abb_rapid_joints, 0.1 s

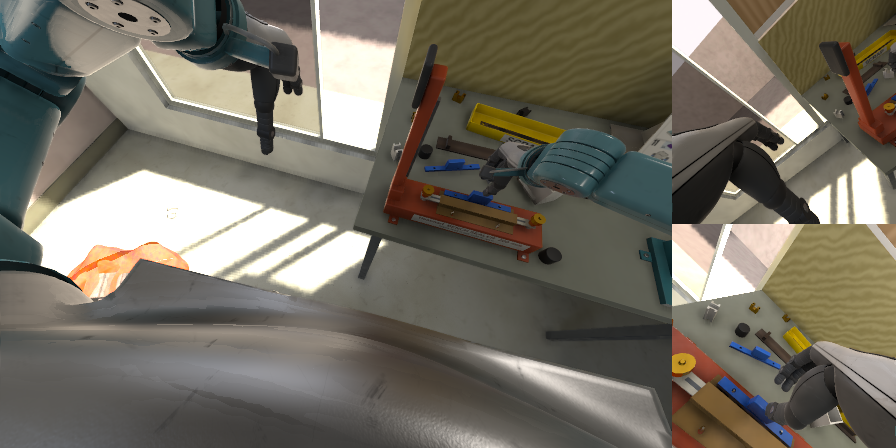R joints 73 54 -86 115 34 -71 76, 504 -233 907, 1 -2 -100, 100 -9 1, 27, tips 15 26 124, 23 68 126, 7 67 125. L joints 81 41 -53 142 63 -116 81, 387 158 1107, 0 0 -100, -100 0 0, 96, tips 15 12 123, 21 -106 124, 4 -106 125. Torso joints 326. Base. Camera 121 14 1359, 42 10 -90, 24 -97 0
T_ROB_R: MoveAbsJ [73.0,53.6,-86.1,115.2,34.1,-71.1,76.1], vmax, fine, tool0;
T_ROB_R: g_MoveTo 26.5;
T_ROB_R: Set_thumb [15.0,25.8,124.2];
T_ROB_R: Set_index [23.4,67.7,125.8];
T_ROB_R: Set_middle [6.9,67.1,125.3];
T_ROB_L: MoveAbsJ [81.0,41.5,-53.2,141.7,62.9,-115.6,81.4], vmax, fine, tool0;
T_ROB_L: g_MoveTo 96.0;
T_ROB_L: Set_thumb [15.2,12.0,123.1];
T_ROB_L: Set_index [21.2,-105.7,124.2];
T_ROB_L: Set_middle [4.1,-106.2,125.3];
Set_torso [325.6];
Set_base [0.0,0.0,0.0];

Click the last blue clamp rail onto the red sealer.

T_ROB_R: MoveAbsJ [74.9,48.7,-85.4,105.2,38.5,-64.5,66.1], vmax, fine, tool0;
T_ROB_R: g_MoveTo 26.4;
T_ROB_R: Set_thumb [15.0,26.5,124.0];
T_ROB_R: Set_index [22.8,68.6,125.8];
T_ROB_R: Set_middle [6.9,67.2,125.3];
